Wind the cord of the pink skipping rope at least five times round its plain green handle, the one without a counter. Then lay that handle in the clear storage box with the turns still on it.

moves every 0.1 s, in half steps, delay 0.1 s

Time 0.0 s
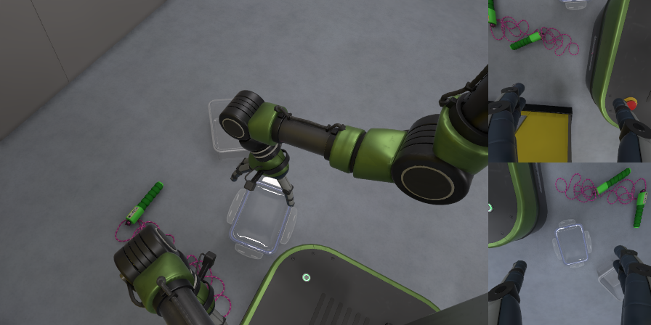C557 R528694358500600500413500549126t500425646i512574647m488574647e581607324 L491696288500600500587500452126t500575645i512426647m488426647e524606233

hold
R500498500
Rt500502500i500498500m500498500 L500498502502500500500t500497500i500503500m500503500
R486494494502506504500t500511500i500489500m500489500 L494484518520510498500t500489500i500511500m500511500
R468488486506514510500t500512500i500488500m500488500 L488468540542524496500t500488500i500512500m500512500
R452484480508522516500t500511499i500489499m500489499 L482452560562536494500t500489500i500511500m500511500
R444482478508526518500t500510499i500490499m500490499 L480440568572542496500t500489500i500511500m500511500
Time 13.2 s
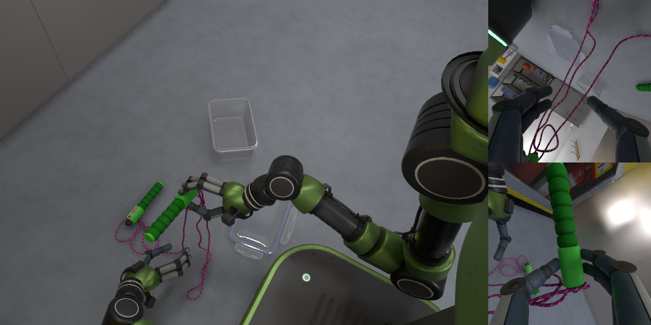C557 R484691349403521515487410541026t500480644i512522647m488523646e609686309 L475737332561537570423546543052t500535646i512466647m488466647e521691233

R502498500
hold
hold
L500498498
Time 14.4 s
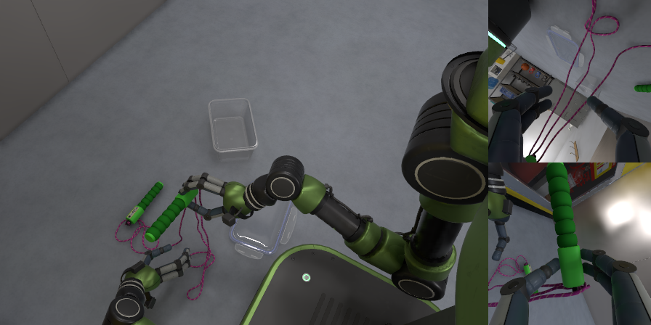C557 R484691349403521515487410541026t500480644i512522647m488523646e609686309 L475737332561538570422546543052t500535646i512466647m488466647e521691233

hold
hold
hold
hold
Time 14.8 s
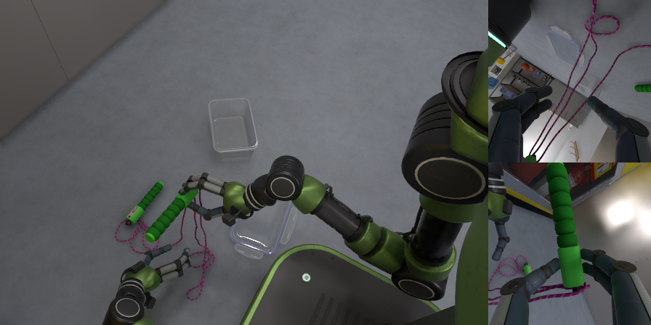C557 R484691349403521515487410541026t500480644i512522647m488523646e609686309 L475737332561538570422546543052t500535646i512466647m488466647e521691233

hold
hold
hold
hold
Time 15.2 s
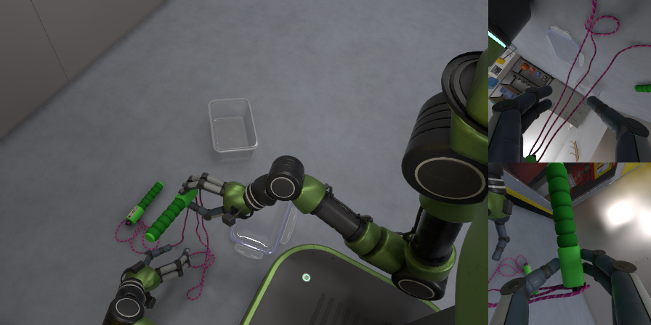C557 R484691349403521515487410541026t500480644i512522647m488523646e609686309 L475737332561538570422546543052t500535646i512466647m488466647e521691233

hold
hold
hold
hold
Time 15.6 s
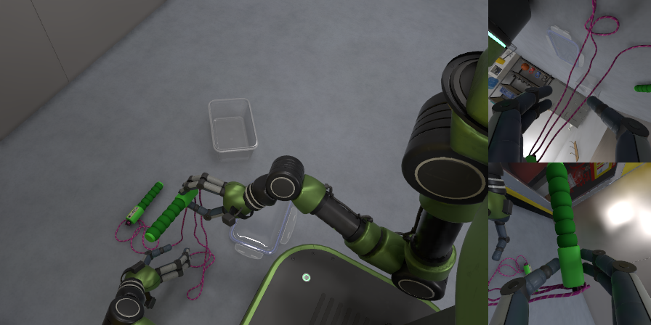C557 R484691349403521515487410541026t500480644i512522647m488523646e609686309 L475737332561538570422546543052t500535646i512466647m488466647e521691233

hold
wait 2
R500496506478498508500
R498494514456496516500
R498490520438494524500
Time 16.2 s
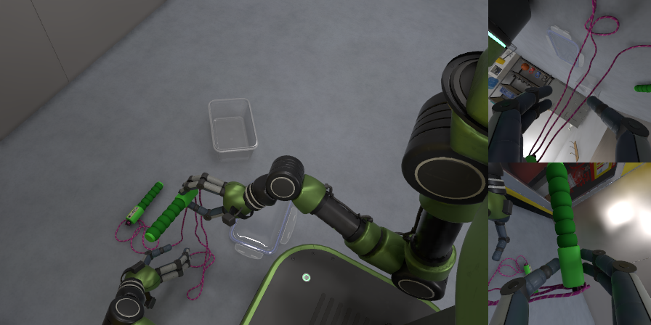C557 R484691350403519513489414549026t500480644i512522647m488523646e608686307 L475737332561538570422546543052t500535646i512466647m488466647e521691233

R498486522432492528500
R500486522428492528500
R500486524428492528500
R498486524428492528500
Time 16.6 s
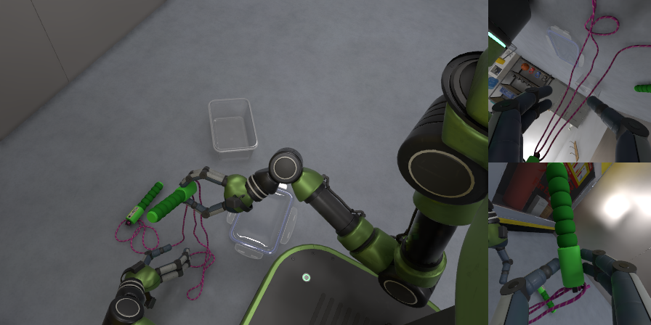C557 R484689352401510505497433574026t500480644i512522647m488523646e600688306 L475737332561538570422546543052t500535646i512466647m488466647e521691233

R498486522428492528500
R498488522428492528500
R500488522428492528500
R498488522428492528500
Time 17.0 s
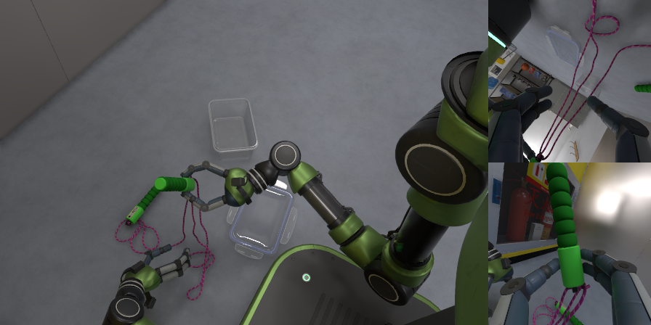C557 R483687356400494499501471596026t500480644i512522647m488523646e595689308 L475737332561538570422546543052t500535646i512466647m488466647e521691233

R498490520432492526500
R498492516450494520500
hold
hold
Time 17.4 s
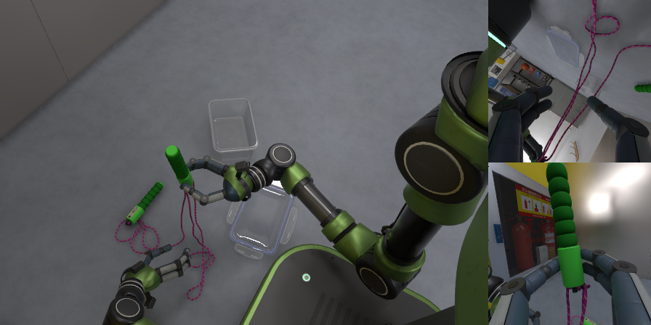C557 R483686359402483499499501600026t500480644i512522647m488523646e592690311 L475737332561538570422546543052t500535646i512466647m488466647e521691233

R502498500496500502500
hold
hold
hold
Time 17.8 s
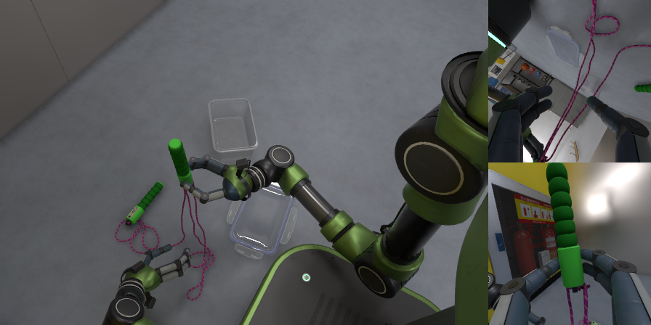C557 R483686359402482499499503600026t500480644i512522647m488523646e592690311 L475737332561538570422546543052t500535646i512466647m488466647e521691233

hold
hold
hold
hold
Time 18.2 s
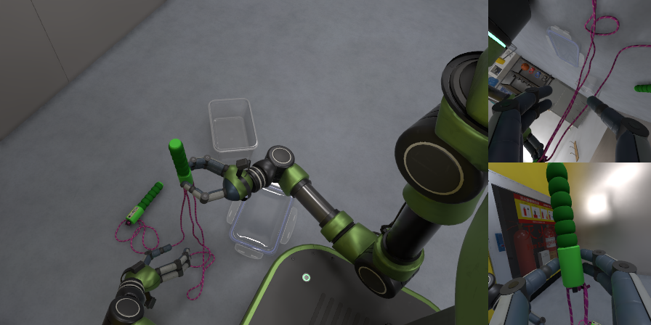C557 R483686359402482499499503600026t500480644i512522647m488523646e593690311 L475737332561538570422546543052t500535646i512466647m488466647e521691233

hold
hold
hold
hold
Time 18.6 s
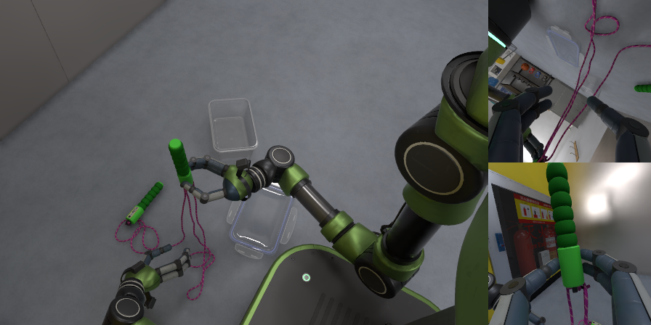C557 R483686359402482499499503600026t500480644i512522647m488523646e593690311 L475737332561538570422546543052t500535646i512466647m488466647e521691233

hold
hold
R496498502476500498500
R492498508452498496500
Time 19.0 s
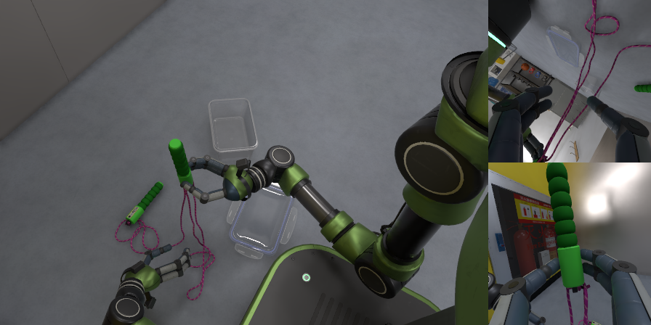C557 R483686359402482500499505600026t500480644i512522647m488523646e593690311 L475737332561538570422546543052t500535646i512466647m488466647e521691233

R488500510432498494500
R488502514424498494500
R488500514422498494500
R490502514420498494500
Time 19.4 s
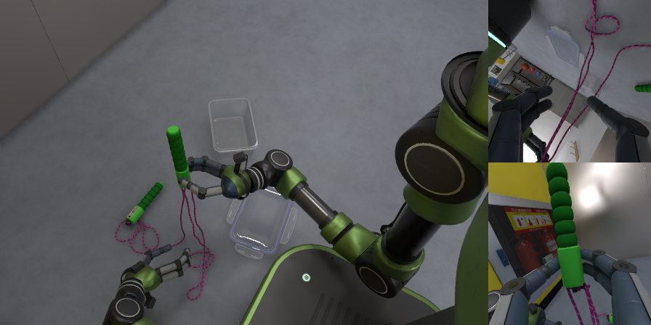C557 R481686361401486505499542591026t500480644i512522647m488523646e593690311 L475737332561538570422546543052t500535646i512466647m488466647e521691233

R490500514420498494500
R490500512420498494500
R488500512422498494500
R490502512426498496500
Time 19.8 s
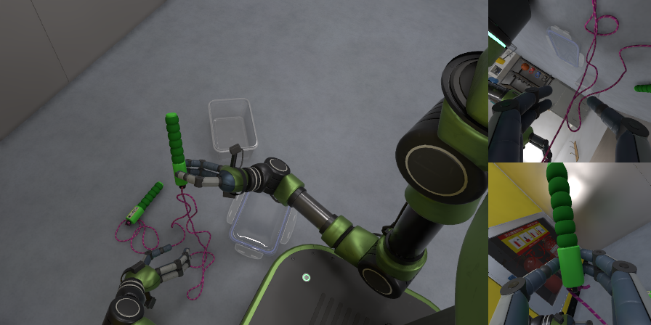C557 R479686363401493508500576565026t500480644i512522647m488523646e595689310 L475737332561538570422546543052t500535646i512466647m488466647e521691233

R492500510446500498500
R496500506468500498500
hold
hold
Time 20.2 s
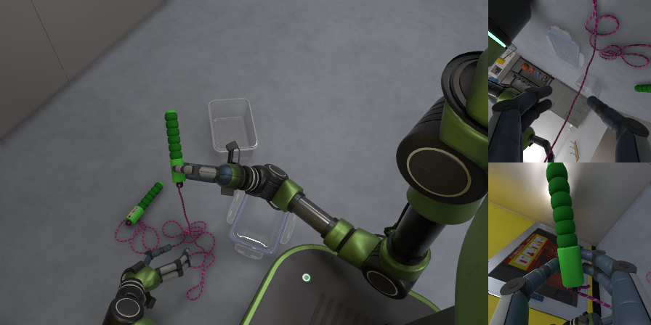C557 R478687365400497509501589545026t500480644i512522647m488523646e596689310 L475737332561538570422546543052t500535646i512466647m488466647e521691233

hold
hold
hold
hold
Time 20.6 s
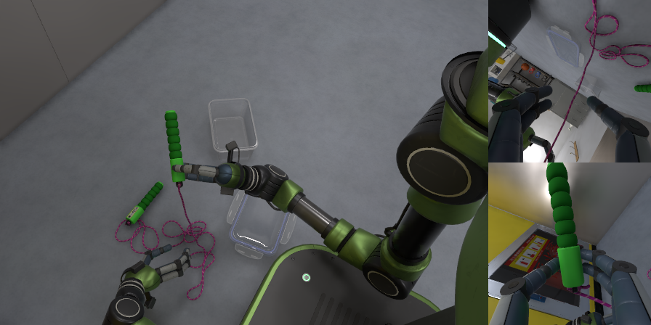C557 R478687365400497509501590544026t500480644i512522647m488523646e596689310 L475737332561538570422546543052t500535646i512466647m488466647e521691233

hold
R502496498
hold
hold
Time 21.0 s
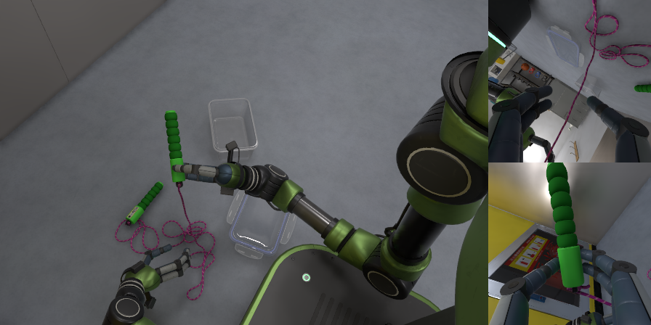C557 R478686365400497509501589545026t500480644i512522647m488523646e596689310 L475737332561538570422546543052t500535646i512466647m488466647e521691233

hold
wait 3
R502500494524498494500
R504500488550498488500
R506500484570496482500
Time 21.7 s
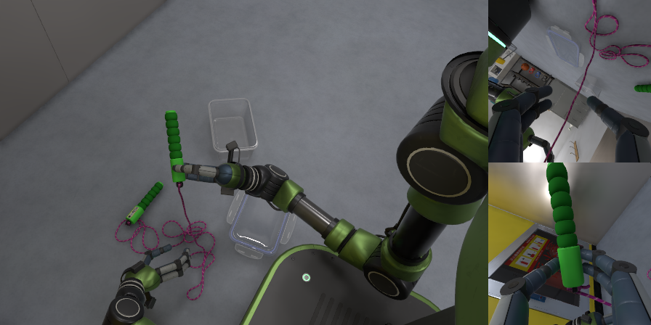C557 R479686364400498508503585553026t500480644i512522647m488523646e596689310 L475737332561538570422546543052t500535646i512466647m488466647e521691233

R508500482578496480500
R508502482580496480500
R508504480582494482500
R508504480582494484500
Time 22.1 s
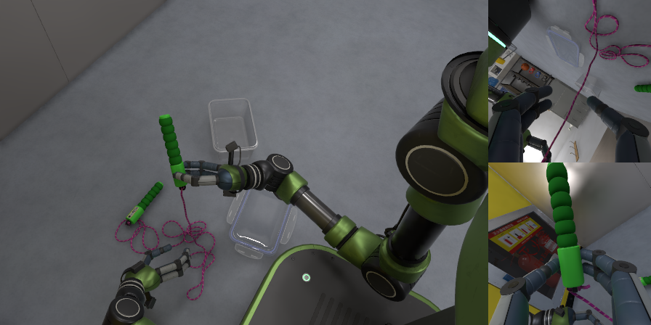C557 R480687361400504507509559580026t500480644i512522647m488523646e596689309 L475737332561538570422546543052t500535646i512466647m488466647e521691233

R508504480584492484500
R508504480584492484500
R508504480584492484500
R508504480582492486500
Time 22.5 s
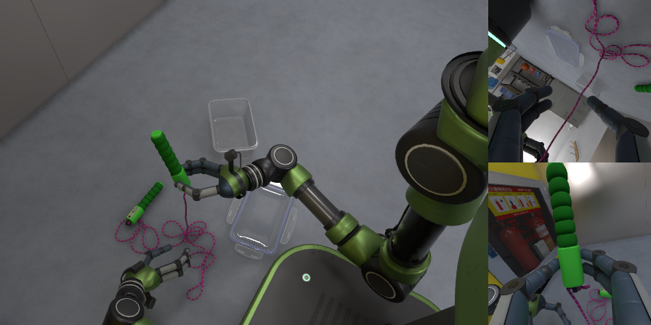C557 R481688358401510507509517598026t500480644i512522647m488523646e596689308 L475737332561538570422546543052t500535646i512466647m488466647e521691233

R508504478582492486500
R508504478582492486500
R508504480582492486500
R508502480582492486500
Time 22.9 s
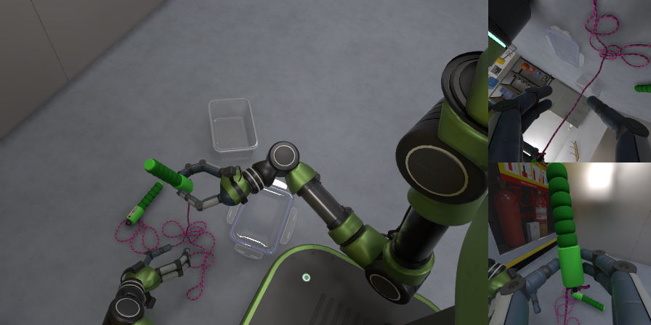C557 R482689355401514508503467594026t500480644i512522647m488523646e599688307 L475737332561538570422546543052t500535646i512466647m488466647e521691233

R508504480582492486500
R508504478582492486500
R508504478584492484500
R508504478582492484500
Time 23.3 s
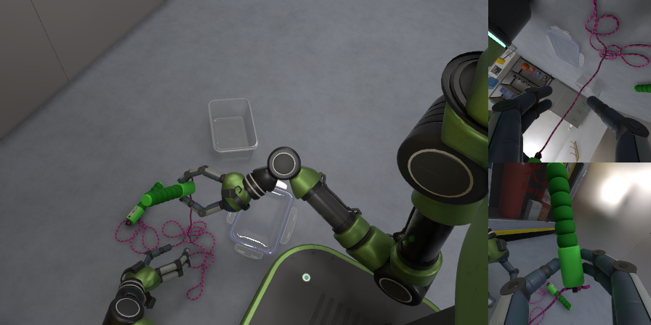C557 R483690352402517511496430571026t500480644i512522647m488523646e604687307 L475737332561538570422546543052t500535646i512466647m488466647e521691233

R508502478578492484500
R506500484558496488500
hold
hold
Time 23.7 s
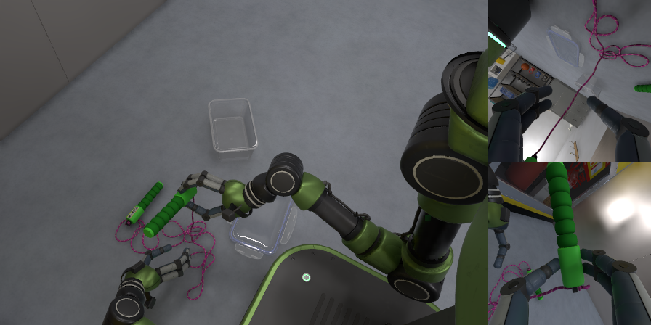C557 R484691349403520515488410542026t500480644i512522647m488523646e609686309 L475737332561538570422546543052t500535646i512466647m488466647e521691233

hold
hold
hold
L520500536t500496500i500505500m500505500
R502500500 L538502570t500495500
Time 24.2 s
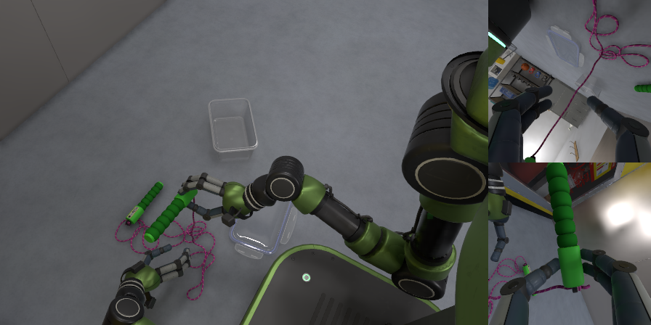C557 R484691349403520515488410541026t500480644i512522647m488523646e609686309 L475737332561538570422546543051t500535646i512466647m488466647e521691233

L554502600t500495500i500506500m500506500
L560500610t500497499i500503499m500503499
L558498604t500492498i500507498m500507498
L552498594t500497499i500503499m500503499
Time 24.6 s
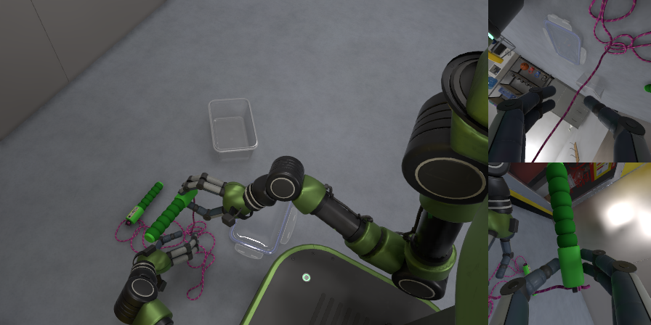C557 R484691349403520515488410541026t500480644i512522647m488523646e609686309 L484738348561538570422547543038t500528645i512473646m488473646e518690238

L542498576t500495499i500504499m500504499
L532498558t500503501i500498501m500498501
L520498534
Lt500503501
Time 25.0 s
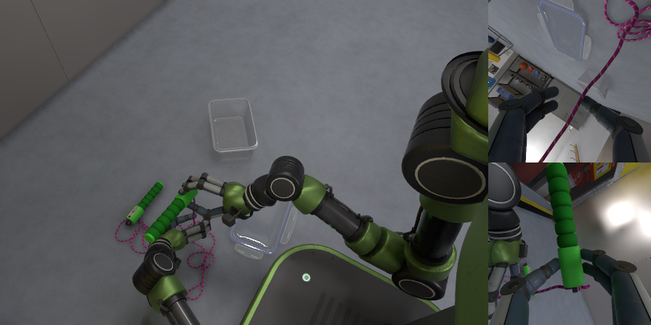C557 R484691349403520515488410541026t500480644i512522647m488523646e609686309 L489738359561538570422546543036t500527645i512474646m488474646e517689243

hold
Lt500497500i500504500m500504500
Lt500496500i500505500m500505500
Lt500496500i500505500m500505500
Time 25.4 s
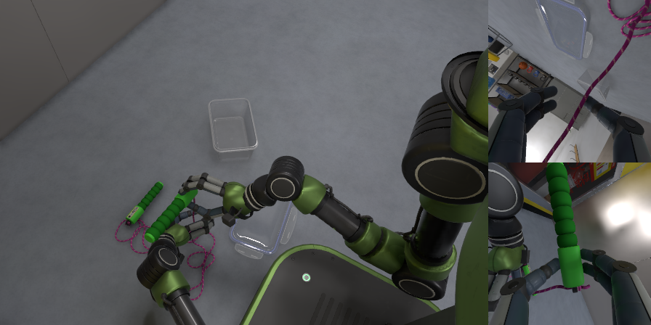C557 R484691349403520515488410541026t500480644i512522647m488523646e610686309 L490737359561538570422546543034t500526645i512475647m488475647e517689244

Lt500496500i500505500m500505500
Lt500496500i500505500m500505500
Lt500496500i500505500m500505500
Lt500496500i500505500m500505500
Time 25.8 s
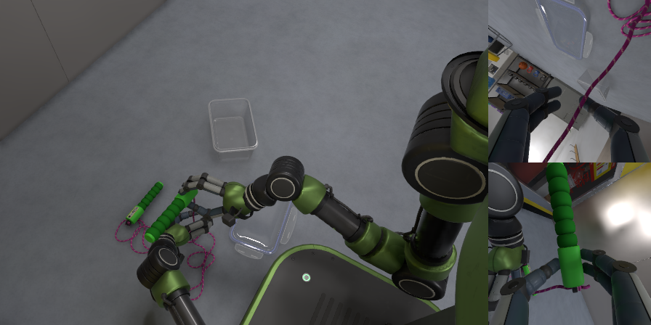C557 R484691349403520515488410541026t500480644i512522647m488523646e610686309 L490737359561538570422546543023t500521645i512481647m488481647e517689244

Lt500496500i500505500m500505500
Lt500496500i500505500m500505500
Lt500496500i500505500m500505500
Lt500496500i500505500m500505500
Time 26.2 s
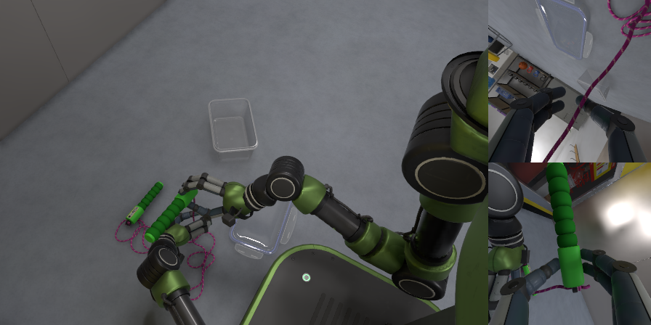C557 R484691349403520515488410541026t500480644i512522647m488523646e609686309 L490737359561538570422546543011t500516645i512488647m488488647e517689244

Lt500496500i500505500m500505500
Lt500496500i500505500m500505500
Lt500496500i500505500m500505500
Lt500496500i500504500m500504500
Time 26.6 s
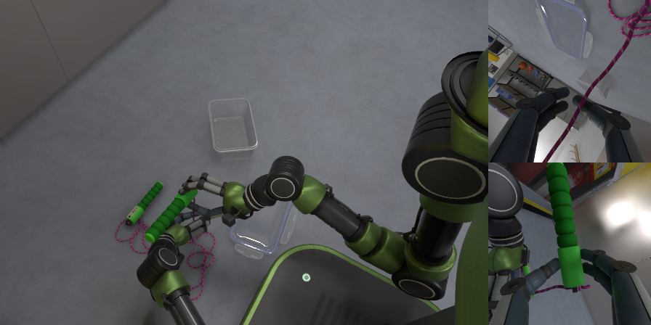C557 R484691349403520515488410541026t500480644i512522647m488523646e609686309 L490737359561538570422546543001t500511645i512493647m488493647e517689244

Lt500496500
R502498498 L494496498t500496500
R508498496502498500500 L462478482t500499499i500502499m500502499
R514500492 L426456466498500504500t500492496i500508497m500508497
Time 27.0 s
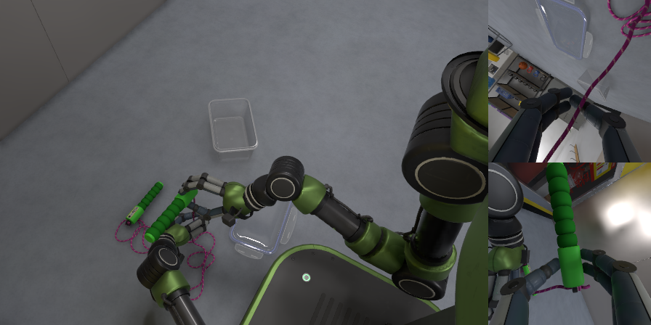C557 R484691349403520515488410541026t500480644i512522647m488523646e610686309 L489737359561538570422546543000t500507645i512496647m488496647e517689244

R520502488504500498500 L396434456494500506500t500484491i500514493m500514493
R522504488506500496500 L386420456492500508500t500482490i500516492m500516492
R524506486510500494500 L388406464490500508500t500480488i500517490m500517490
R526510486514500492500 L394392474488500510500
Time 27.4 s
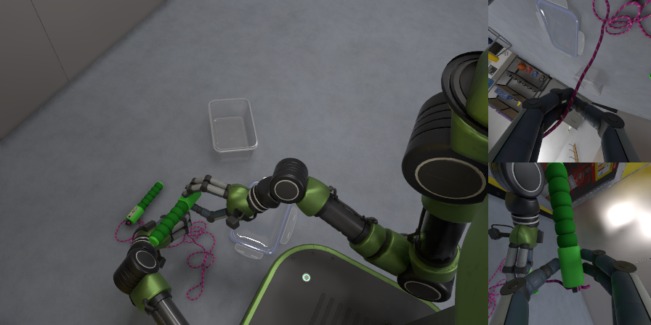C557 R487691347403521515486409539026t500480644i512522647m488523646e613684307 L474728353559541569421545541000t500504643i512500645m488500645e512688244

R526514486520500488500 L408378484484500514500i500516491m500516491
R524518488528500486500 L424366490480500518500
R518524490534500482500 L444360482474500522500
R512528492540500478500 L462358468470500524500
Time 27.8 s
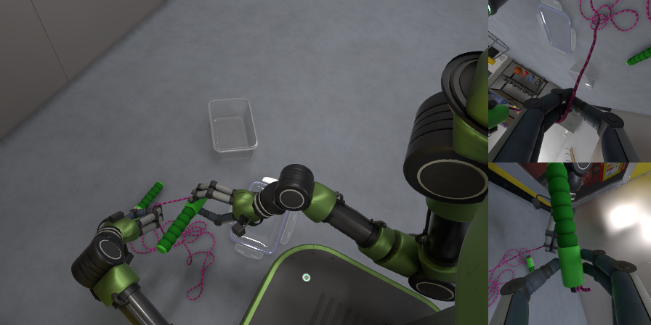C557 R491694345405525518480406528026t500480644i512522647m488524646e619683309 L460710350556551565418542537000t500503642i512500645m488500645e504685250

R502530496542500478500 L476370438468500526500
R494530500542500478500 L486388410468500528500
R484526506538502480500 L494414382470500526500
R476522510532502482500 L504436366472500524500
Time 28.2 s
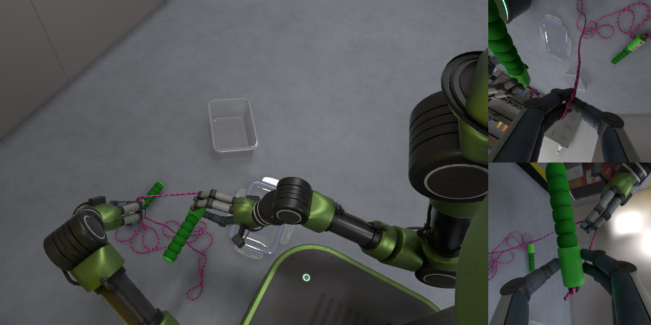C557 R491699345408532524469405507026t500480644i512522647m488524646e619683316 L455690341547569555412536530000t500503642i512500645m488500645e502684251

R468518514526502486500 L524458360474502520500
R462514518520500488500 L546476362478502516500
R454506522510500494500 L576492376482502512500
R450498526500500500500 L602506396
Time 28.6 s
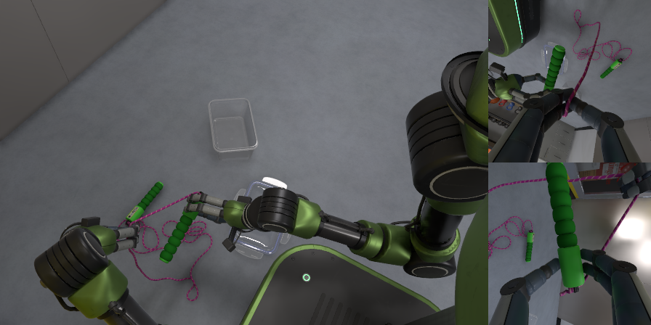C557 R486702348411535529462408494026t500480644i512522647m488524646e611686319 L459684319538580546408529526000t500503642i512500645m488500645e507687244

R450488530486502508500 L622524426498502500500
R456478530474502514500 L632544456508502492500
R468472524466500518500 L630560488516502484500
R478466516462500522500 L624574518522502480500
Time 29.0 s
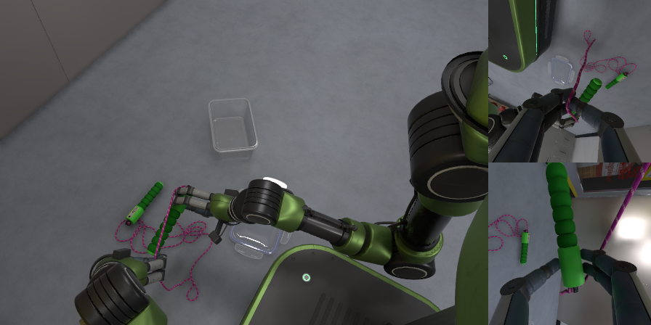C557 R478700352409533526466406504026t500480644i512522647m488524646e603689318 L479689308539580546408530526000t500503642i512500645m488500645e524691231

R490466510462500522500 L602586546524502478500
R498468504462500522500 L578598568524500478500
R506472498466500520500 L544606584524500480500
R512474492468500518500 L512610594522500480500
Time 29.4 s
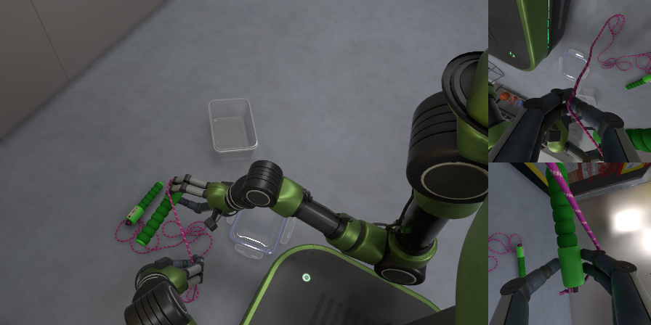C557 R477695353406527520477405523026t500480644i512522647m488524646e602689315 L493703317548569555412536531000t500503642i512500645m488500645e534691221

R520476488472500516500 L474606594524500480500
R526478484474500516500 L440596588524498480500
R534482480478498512500 L404572576526498480500
R538486478484498510500 L386546564524498480500
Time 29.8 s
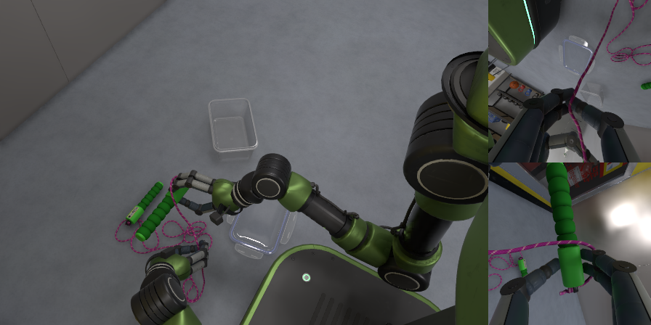C557 R480692351404522516485408537026t500480644i512522647m488524646e605688312 L487718331555556562417542536000t500503642i512500645m488500645e529691227

R530492482 L404522542518498486500
R518494490496500504500 L440508522
L474502508
R504498498
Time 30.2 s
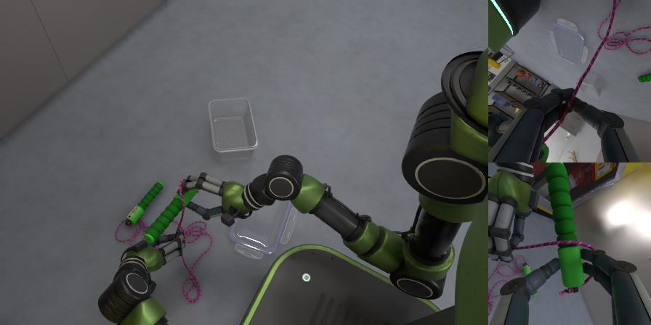C557 R484691349403520515487409540026t500480644i512522647m488524646e609686309 L476721336558547566420545539000t500503642i512500645m488500645e521690234

hold
hold
hold
hold
